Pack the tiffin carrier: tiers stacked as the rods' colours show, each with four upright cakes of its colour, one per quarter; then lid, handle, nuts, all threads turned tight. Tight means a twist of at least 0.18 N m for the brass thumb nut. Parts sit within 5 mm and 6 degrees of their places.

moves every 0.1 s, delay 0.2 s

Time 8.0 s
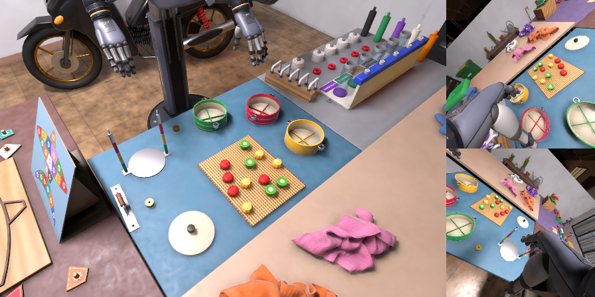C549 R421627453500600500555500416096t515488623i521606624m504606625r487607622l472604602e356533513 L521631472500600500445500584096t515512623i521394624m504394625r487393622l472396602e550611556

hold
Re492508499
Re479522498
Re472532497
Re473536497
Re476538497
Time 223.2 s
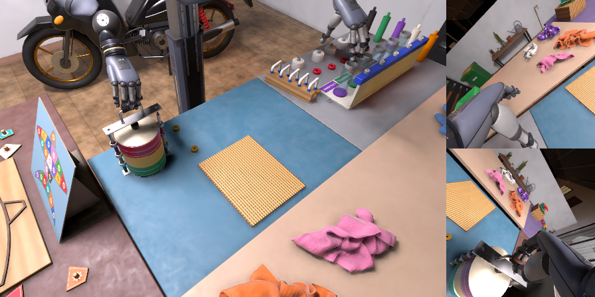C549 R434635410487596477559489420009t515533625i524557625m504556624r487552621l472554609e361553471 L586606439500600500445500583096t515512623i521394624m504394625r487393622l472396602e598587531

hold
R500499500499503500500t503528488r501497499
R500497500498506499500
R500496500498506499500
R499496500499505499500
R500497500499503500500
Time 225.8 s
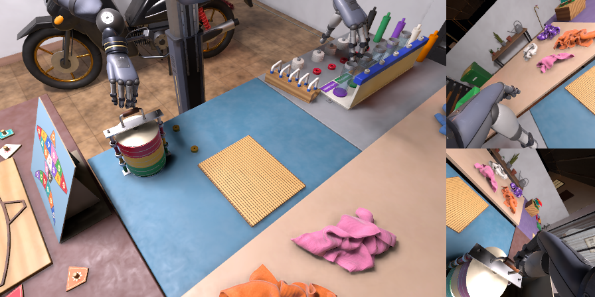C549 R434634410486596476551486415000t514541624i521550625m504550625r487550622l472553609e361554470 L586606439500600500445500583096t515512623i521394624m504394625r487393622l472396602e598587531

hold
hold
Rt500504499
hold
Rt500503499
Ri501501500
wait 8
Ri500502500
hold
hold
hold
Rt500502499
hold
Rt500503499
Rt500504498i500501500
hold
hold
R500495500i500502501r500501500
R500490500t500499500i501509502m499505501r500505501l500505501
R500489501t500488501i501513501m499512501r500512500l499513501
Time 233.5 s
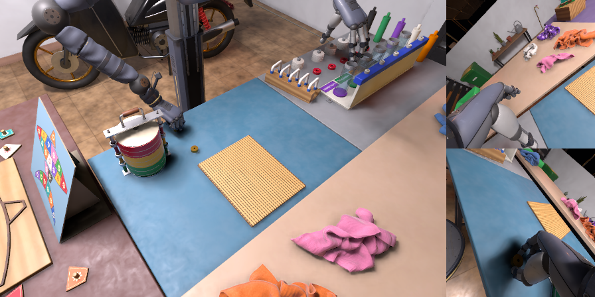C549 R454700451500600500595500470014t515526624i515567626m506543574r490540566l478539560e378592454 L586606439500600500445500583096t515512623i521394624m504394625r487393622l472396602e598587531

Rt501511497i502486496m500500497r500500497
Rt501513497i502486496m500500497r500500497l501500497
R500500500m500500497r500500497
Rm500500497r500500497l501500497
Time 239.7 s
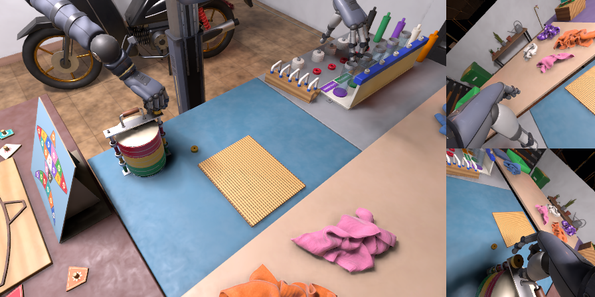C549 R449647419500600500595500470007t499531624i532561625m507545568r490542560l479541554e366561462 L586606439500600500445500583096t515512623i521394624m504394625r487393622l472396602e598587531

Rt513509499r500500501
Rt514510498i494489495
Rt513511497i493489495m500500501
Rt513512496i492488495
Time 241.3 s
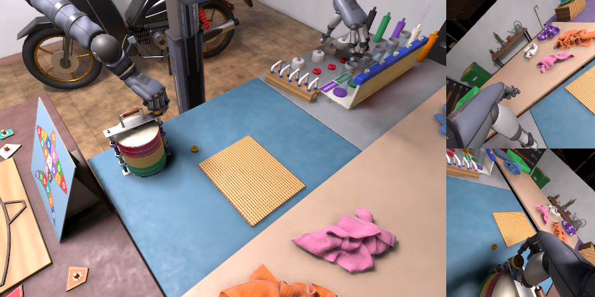C549 R449647419500600500595500470019t512523624i520569625m507545569r490542562l478541556e366561462 L586606439500600500445500583096t515512623i521394624m504394625r487393622l472396602e598587531

R500500500t505512499i497488497
Rt511515498i492486495
Rt514510499i493489496
hold
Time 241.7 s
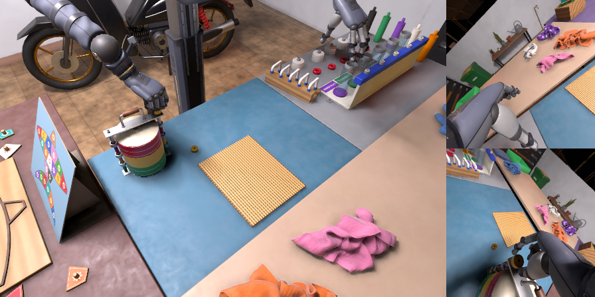C549 R449647419500600500595500470004t500533624i531559624m507545569r490542562l478541556e366561462 L586606439500600500445500583096t515512623i521394624m504394625r487393622l472396602e598587531

Rt513509498i493489496
Rt513511497i493489495
Rt513512496i492489495
Rt513513496i493488495
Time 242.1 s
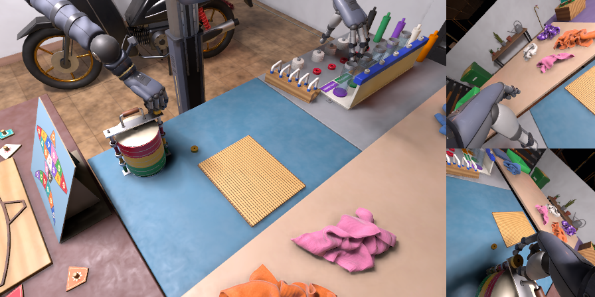C549 R449647419500600500595500470006t504531625i528560625m507545569r490542562l478541556e366562461 L586606439500600500445500583096t515512623i521394624m504394625r487393622l472396602e598587531

Rt513515495i494487495
Rt511516495i495486495
hold
Rt504500499i497501500
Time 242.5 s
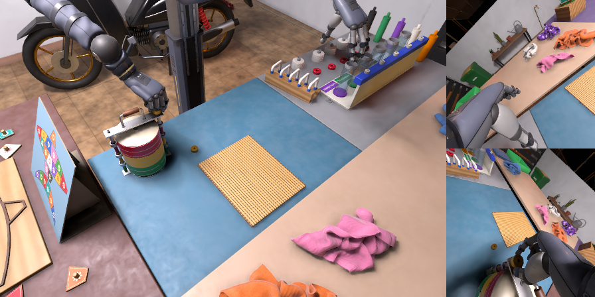C549 R449647419500600500595500470012t511527625i521563625m507545569r490542562l478541556e366562461 L586606439500600500445500583096t515512623i521394624m504394625r487393622l472396602e598587531

Rt502498499i499504500
Rt501496499i499505500
Rt498497500i501504500
Rt491499500i508501500
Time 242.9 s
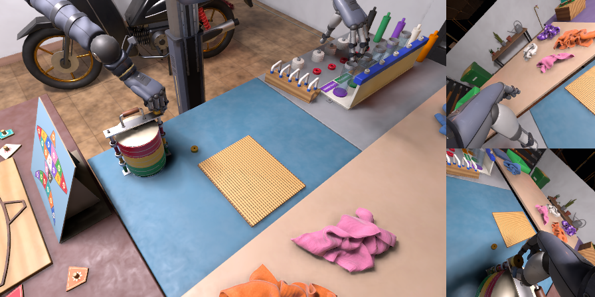C549 R449647419500600500595500470016t516525624i515566625m507545569r490542562l478541556e366562461 L586606439500600500445500583096t515512623i521394624m504394625r487393622l472396602e598587531

Rt485504500i514496500
Rt484508500i515493500
Rt490509500i509492499
Rt500511500i500490499
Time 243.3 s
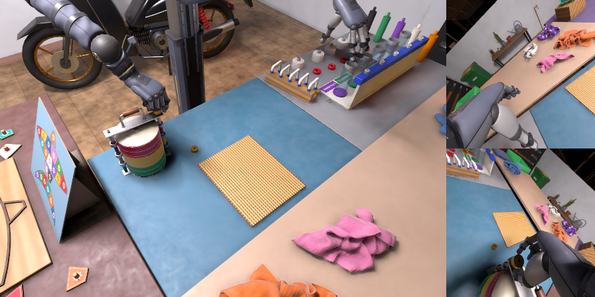C549 R449647419500600500595500470018t508524624i523568625m507545569r490542562l478541556e366562461 L586606439500600500445500583096t515512623i521394624m504394625r487393622l472396602e598587531

Rt509514499i494486497
Rt512514498i492486496
Rt513509499i493489496
Rt513509499
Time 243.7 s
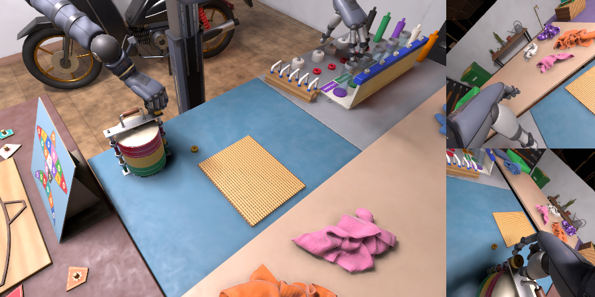C549 R449647419500600500595500470003t500534624i530558625m507545569r490542562l478541556e366562461 L586606439500600500445500583096t515512623i521394624m504394625r487393622l472396602e598587531

Rt513510498i493489495
Rt513511497i493489495
Rt514512496i493489495
Rt513514495i493488494
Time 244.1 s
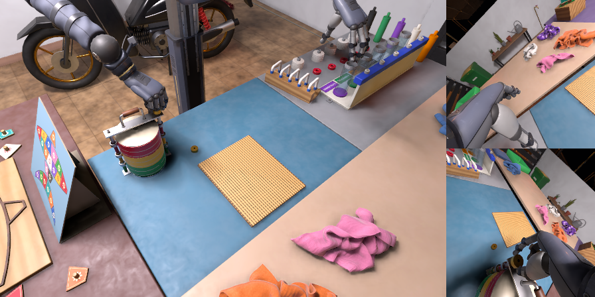C549 R449647419500600500595500470007t504531625i527560625m507545569r490542562l478541556e366562461 L586606439500600500445500583096t515512623i521394624m504394625r487393622l472396602e598587531

Rt512515495i494487495
Rt510516495
Rt508517495
Rt503499499i499502500
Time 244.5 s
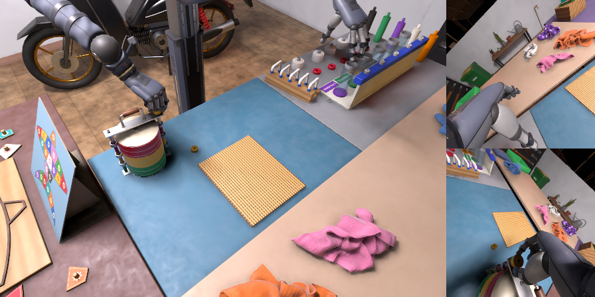C549 R449647419500600500595500470013t513527625i518564625m507545569r490542562l478541556e366562461 L586606439500600500445500583096t515512623i521394624m504394625r487393622l472396602e598587531

Rt502496499i499505500
Rt500496500
Rt494498500i505503500
R500500500t486502500i511498500
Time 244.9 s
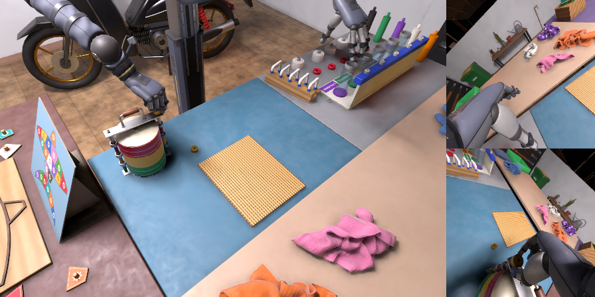C549 R449647419500600500595500470016t517525624i515567625m507545569r490542562l478541556e366562461 L586606439500600500445500583096t515512623i521394624m504394625r487393622l472396602e598587531

Rt483506500i516494500
Rt487508500i512492500
Rt496510500i504491499
Rt506513499i495488497
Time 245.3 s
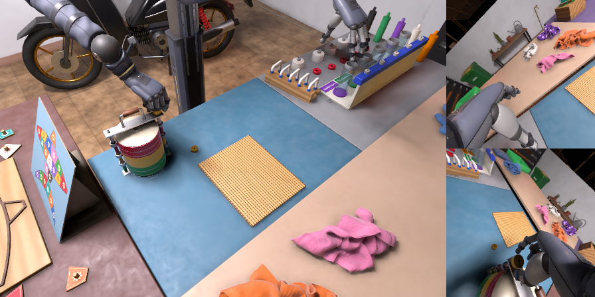C549 R449647419500600500595500470016t504525624i527567625m507545569r490542562l478541556e366562461 L586606439500600500445500583096t515512623i521394624m504394625r487393622l472396602e598587531

Rt512515498i492485495
Rt513509499i493489496
Rt513509499
Rt513509498i493490496
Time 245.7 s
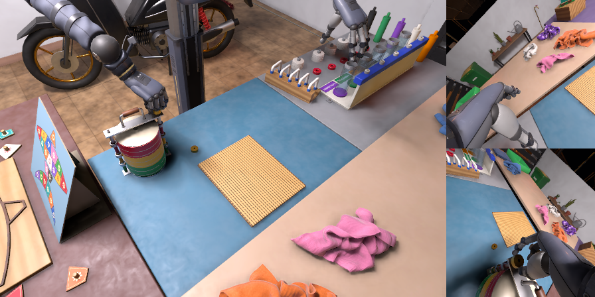C549 R449647419500600500595500470003t500534624i530558624m507545569r490542562l478541556e366562461 L586606439500600500445500583096t515512623i521394624m504394625r487393622l472396602e598587531

Rt513511497i493489495
Rt513512496i493489495
Rt513514496i493488495
Rt512515495i494487495
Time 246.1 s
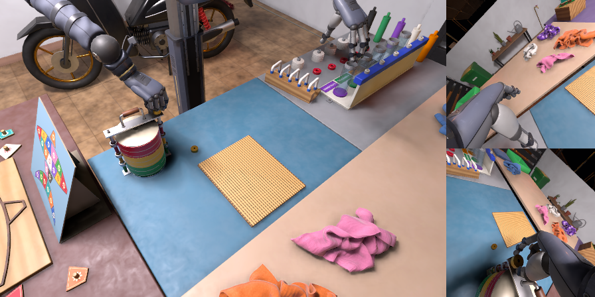C549 R449647419500600500595500470008t505530625i526561625m507545569r490542562l478541556e366562461 L586606439500600500445500583096t515512623i521394624m504394625r487393622l472396602e598587531

Rt511516495i496486495
Rt509517494
Rt503500499i498501500
Rt502497499i499504500
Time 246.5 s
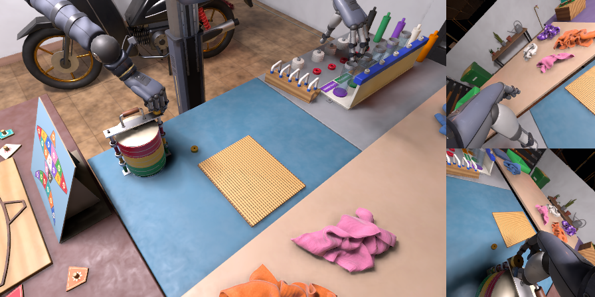C549 R449647419500600500595500470013t514527625i517564625m507545569r490542562l478541556e366562461 L586606439500600500445500583096t515512623i521394624m504394625r487393622l472396602e598587531

Rt501496500i499505500
Rt497498500i502504500
Rt489500500i509501500
Rt484505500i515496500
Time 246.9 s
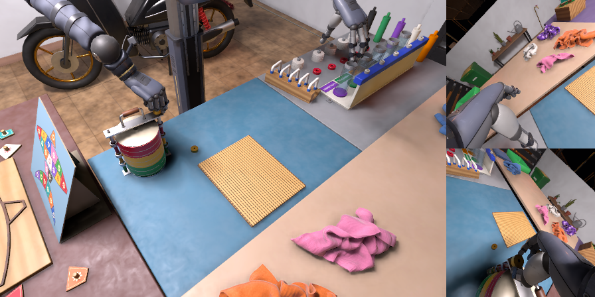C549 R449647419500600500595500470018t517524624i515568625m507545569r490542562l478541556e366562461 L586606439500600500445500583096t515512623i521394624m504394625r487393622l472396602e598587531

Rt485508500i515492500
Rt492509500i507491499
Rt502511499i498489498
Rt510514498i493486496
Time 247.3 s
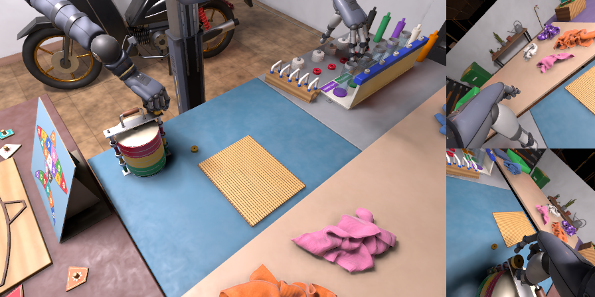C549 R449647419500600500595500470014t501527624i530566625m507545569r490542562l478541556e366562461 L586606439500600500445500583096t515512623i521394624m504394625r487393622l472396602e598587531

Rt511514498i492486496
Rt513509499i493490496
Rt513509499
Rt514510498i494490495
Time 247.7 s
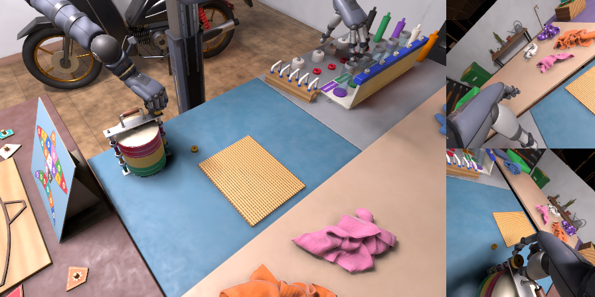C549 R449647419500600500595500470003t501534624i530558625m507545569r490542562l478541556e366562461 L586606439500600500445500583096t515512623i521394624m504394625r487393622l472396602e598587531

Rt513511497i493489495
Rt514513496i493488495
Rt513514495i493487495
Rt512516495i495486495
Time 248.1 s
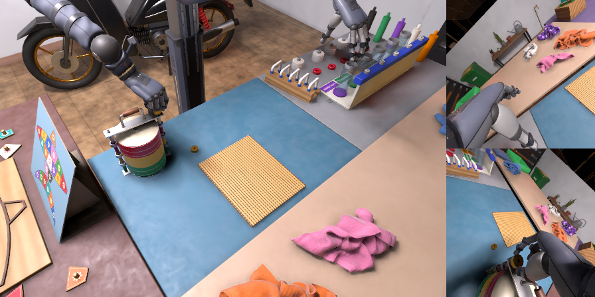C549 R449647419500600500595500470009t506530625i525562625m507545569r490542562l478541556e366562461 L586606439500600500445500583096t515512623i521394624m504394625r487393622l472396602e598587531

hold
Rt508518495
Rt502499499i499503500
Rt501496499i499506500
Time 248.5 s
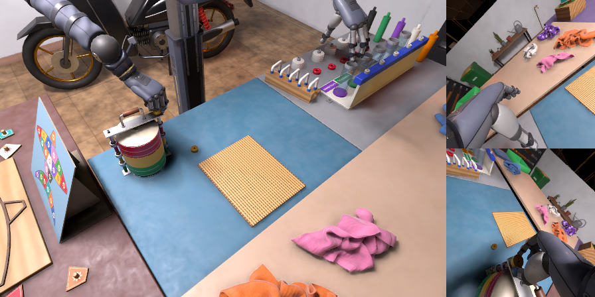C549 R449647419500600500595500470013t515527625i516564625m507545569r490542562l478541556e366562461 L586606439500600500445500583096t515512623i521394624m504394625r487393622l472396602e598587531

Rt499496499i500505500
Rt492498500i506502500
Rt486503500i513497500
Rt483507500i515493500
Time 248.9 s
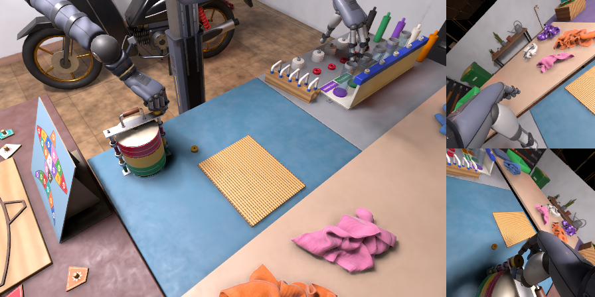C549 R449647419500600500595500470019t517523624i515569625m507545569r490542562l478541556e366562461 L586606439500600500445500583096t515512623i521394624m504394625r487393622l472396602e598587531

Rt489509500i511492500
Rt498510500i502491499
R500500500t508513499i495487497
Rt512515498i492485495
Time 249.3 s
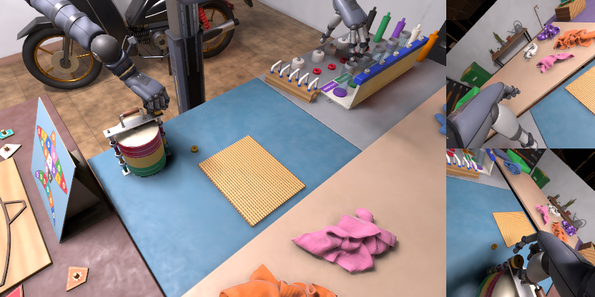C549 R449647419500600500595500470011t499528624i531563625m507545569r490542562l478541556e366562461 L586606439500600500445500583096t515512623i521394624m504394625r487393622l472396602e598587531

Rt513509499i493489496
hold
Rt513509498i492490495
Rt513511497
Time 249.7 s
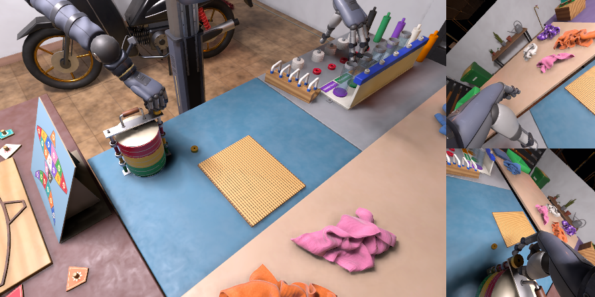C549 R449647419500600500595500470003t501534624i530558625m507545569r490542562l478541556e366562461 L586606439500600500445500583096t515512623i521394624m504394625r487393622l472396602e598587531

Rt514512496i493489495
Rt513514495i494488495
Rt512515495i494487495
Rt511516495
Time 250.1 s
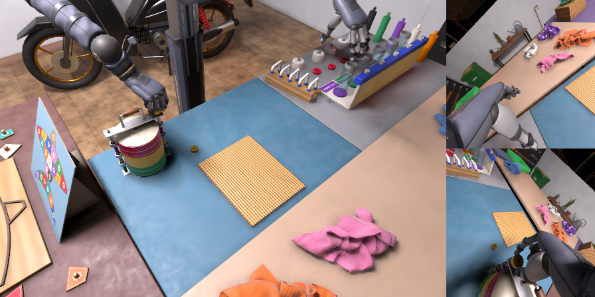C549 R449647419500600500595500470010t507529625i524562625m507545569r490542562l478541556e366562461 L586606439500600500445500583096t515512623i521394624m504394625r487393622l472396602e598587531

Rt509517495i498485495
Rt503500499i497502500
Rt502497499i498505500
Rt500496500i499505500
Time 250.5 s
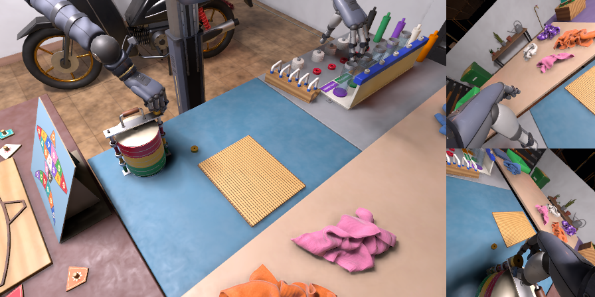C549 R449647419500600500595500470013t516527625i516564625m507545569r490542562l478541556e366562461 L586606439500600500445500583096t515512623i521394624m504394625r487393622l472396602e598587531

Rt496498500i504503500
Rt488501500i511499500
Rt483506500i515495500
Rt485508500i514493500
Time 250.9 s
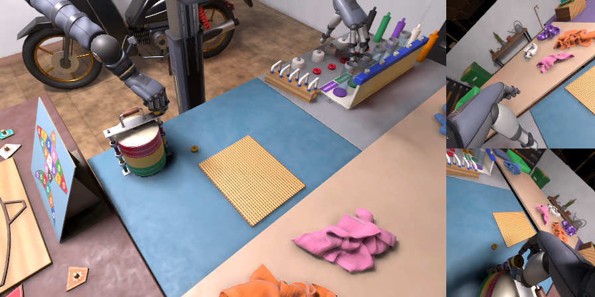C549 R449647419500600500595500470019t516523624i516569625m507545569r490542562l478541556e366562461 L586606439500600500445500583096t515512623i521394624m504394625r487393622l472396602e598587531

Rt494509500i505491499
Rt505512499i497488498
Rt511515498i492485496
Rt513510499i493489496
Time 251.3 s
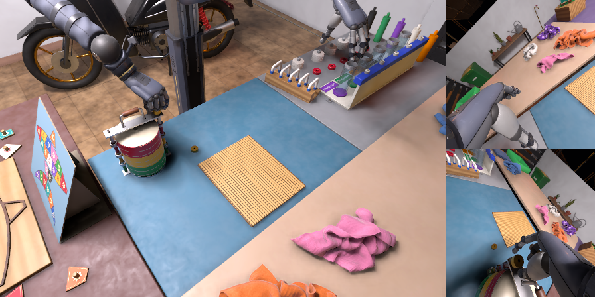C549 R449647419500600500595500470008t498530624i532562625m507545569r490542562l478541556e366562461 L586606439500600500445500583096t515512623i521394624m504394625r487393622l472396602e598587531

Rt513509499
Ri493490496
Rt513510497i493489495
Rt513511496i493489495
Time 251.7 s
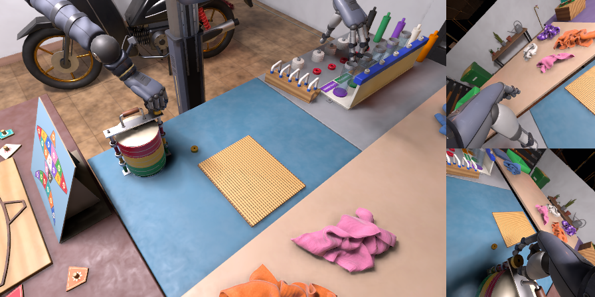C549 R449647419500600500595500470005t502532625i529559625m507545569r490542562l478541556e366562461 L586606439500600500445500583096t515512623i521394624m504394625r487393622l472396602e598587531

Rt513513496i493488495
Rt513515495i494487495
Ri495486495
Rt510517494
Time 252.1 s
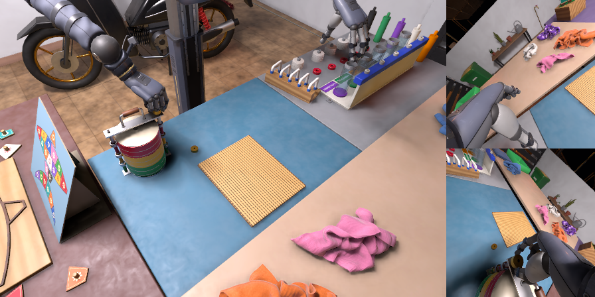C549 R449647419500600500595500470011t508528625i523563625m507545569r490542562l478541556e366562461 L586606439500600500445500583096t515512623i521394624m504394625r487393622l472396602e598587531

Rt504501499i497501500
Rt502498499i499504500
Rt501496500i499505500
Rt498497500i501504500
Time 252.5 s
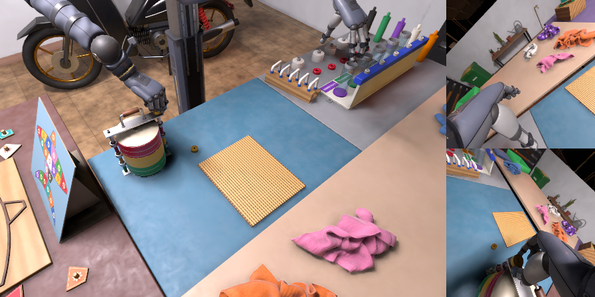C549 R449647419500600500595500470014t516526624i515565625m507545569r490542562l478541556e366562461 L586606439500600500445500583096t515512623i521394624m504394625r487393622l472396602e598587531

Rt491499500i508501500
Rt484504500i514496500
Rt483508500i515493500
Rt490509500i509492499
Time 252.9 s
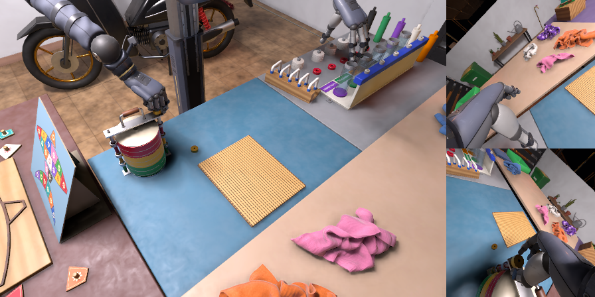C549 R449647419500600500595500470020t514523624i517569625m507545569r490542562l478541556e366562461 L586606439500600500445500583096t515512623i521394624m504394625r487393622l472396602e598587531

Rt501511499i500490498
Rt510514499i494486497
Rt512514498i492486496
Rt513509499i494489496
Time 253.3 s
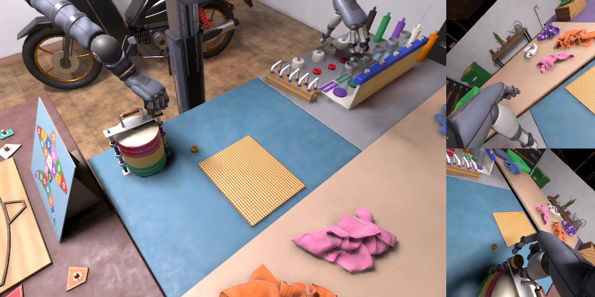C549 R449647419500600500595500470005t499532624i531560624m507545569r490542562l478541556e366562461 L586606439500600500445500583096t515512623i521394624m504394625r487393622l472396602e598587531

Ri493490496
Rt513510498i493490495
Rt513511497i492489495
Rt513512496i493489495
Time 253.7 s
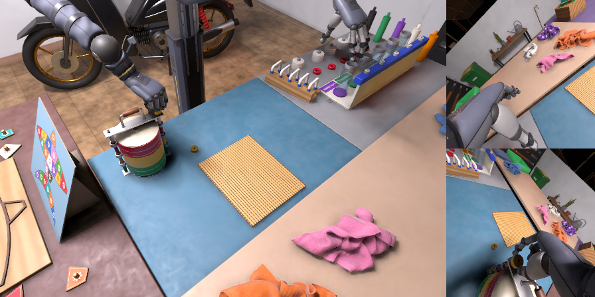C549 R449647419500600500595500470005t503532625i529559625m507545569r490542562l478541556e366562461 L586606439500600500445500583096t515512623i521394624m504394625r487393622l472396602e598587531

Rt514514495i494488495
Ri495487495
Rt511517495
hold
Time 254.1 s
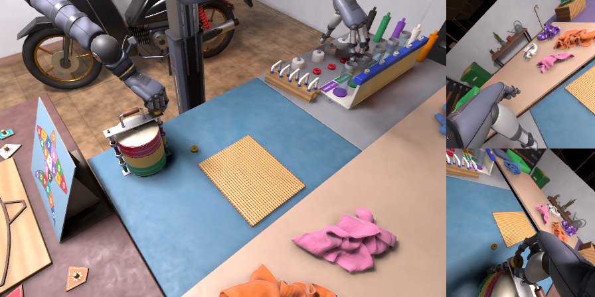C549 R449647419500600500595500470012t510528625i521564625m507545569r490542562l478541556e366562461 L586606439500600500445500583096t515512623i521394624m504394625r487393622l472396602e598587531

Rt502499499i498502500
Rt501496499i499505500
Rt500496499i499505500
Rt494498500i505503500
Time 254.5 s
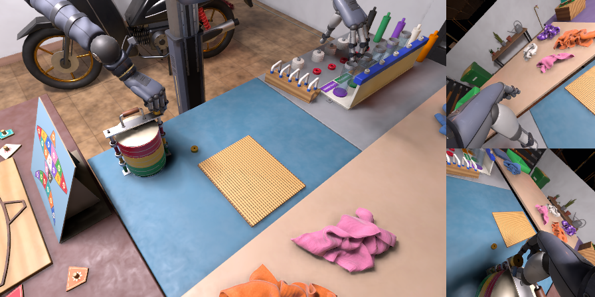C549 R449647419500600500595500470014t516526625i515565625m507545569r490542562l478541556e366562461 L586606439500600500445500583096t515512623i521394624m504394625r487393622l472396602e598587531

R500500500t487502500i512499500
Rt483506500i516494500
Rt487509500i512492500
Rt497510500i504490499
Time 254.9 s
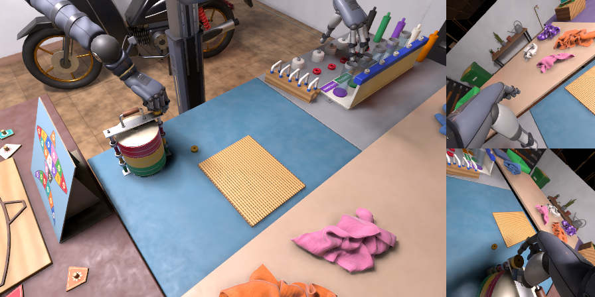C549 R449647419500600500595500470019t510523624i521569625m507545569r490542562l478541556e366562461 L586606439500600500445500583096t515512623i521394624m504394625r487393622l472396602e598587531

Rt506513499i495487497
Rt511515498i492485495
Rt513510499i493489496
Rt513509499
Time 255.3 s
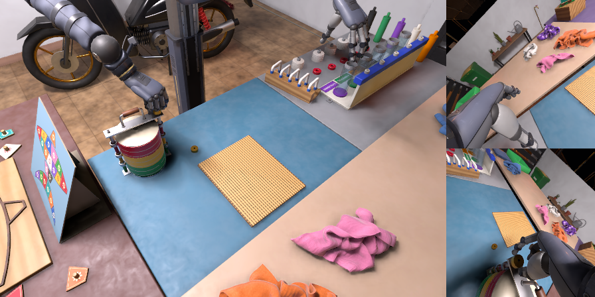C549 R449647419500600500595500470004t500533624i531558624m507545569r490542562l478541556e366562461 L586606439500600500445500583096t515512623i521394624m504394625r487393622l472396602e598587531

Rt513509498i493490496
Rt513511497i493490495
Rt513512496i492489495
Rt513513496
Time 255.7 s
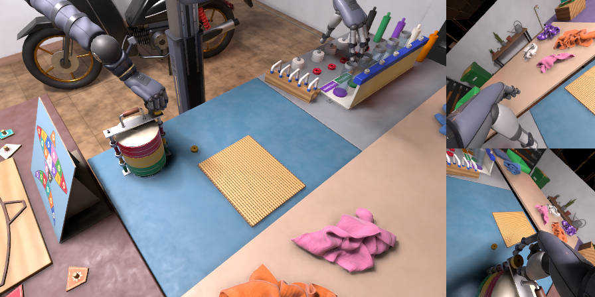C549 R449647419500600500595500470006t503531625i528560625m507545569r490542562l478541556e366562461 L586606439500600500445500583096t515512623i521394624m504394625r487393622l472396602e598587531

Rt513515495i494487495
Ri496486495
Rt510517495
Rt504500499i498502500
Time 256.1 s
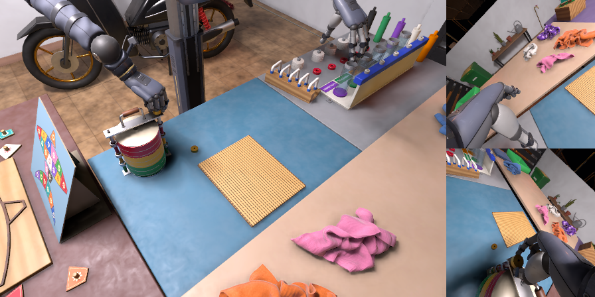C549 R449647419500600500595500470012t511527625i520563625m507545569r490542562l478541556e366562461 L586606439500600500445500583096t515512623i521394624m504394625r487393622l472396602e598587531

Rt502497499i499504500
Rt501496499i499505500
Rt496497500i502503500
Rt489500500i509501500
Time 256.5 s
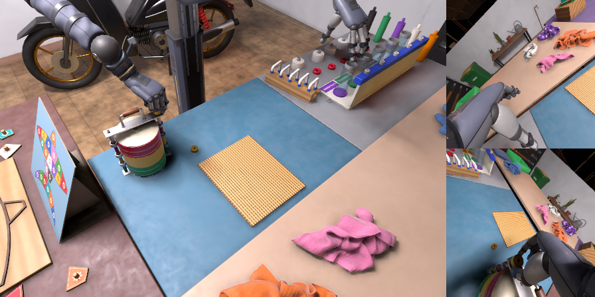C549 R449647419500600500595500470016t517525624i515566625m507545569r490542562l478541556e366562461 L586606439500600500445500583096t515512623i521394624m504394625r487393622l472396602e598587531

Rt484505500i515496500
Rt485508500i515493500
Rt492509500i507491499
R500500500t502512500i498489498
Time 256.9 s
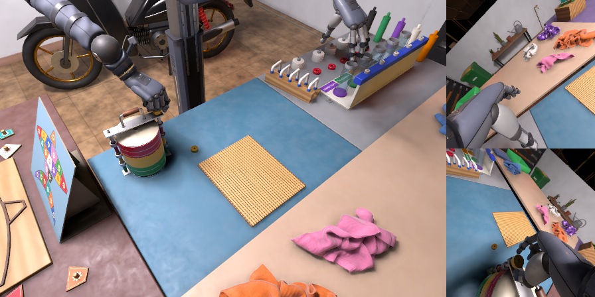C549 R449647419500600500595500470018t507524624i524568625m507545569r490542562l478541556e366562461 L586606439500600500445500583096t515512623i521394624m504394625r487393622l472396602e598587531

Rt510515499i492486496
Rt511514498i492486496
Rt513509499i494489497
Rt514509498i494490496
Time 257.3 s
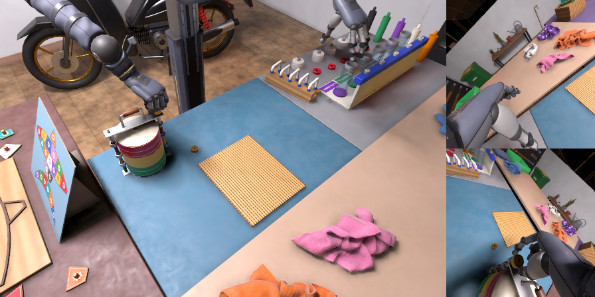C549 R449647419500600500595500470003t500534624i530559624m507545569r490542562l478541556e366562461 L586606439500600500445500583096t515512623i521394624m504394625r487393622l472396602e598587531

Rt514510498i493490495
Rt514511497i493489495
Rt513513496i493488495
Rt513515495i494487495
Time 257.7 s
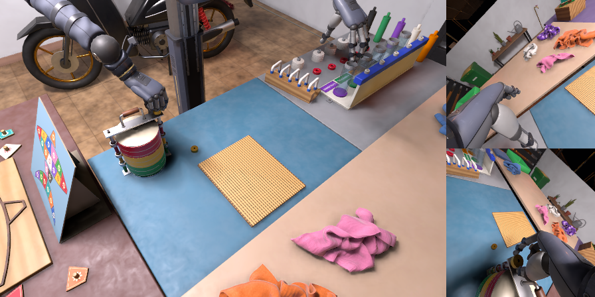C549 R449647419500600500595500470008t504530625i527561625m507545569r490542562l478541556e366562461 L586606439500600500445500583096t515512623i521394624m504394625r487393622l472396602e598587531

Rt512516495i495487495
hold
Rt508518494
Rt502499499i498503500
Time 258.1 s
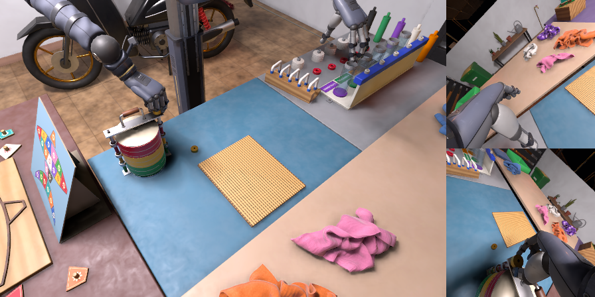C549 R449647419500600500595500470013t513527625i518564625m507545569r490542562l478541556e366562461 L586606439500600500445500583096t515512623i521394624m504394625r487393622l472396602e598587531

Rt502496499i499505500
Rt499496500i500505500
Rt492498500i506502500
Rt485502500i513498500
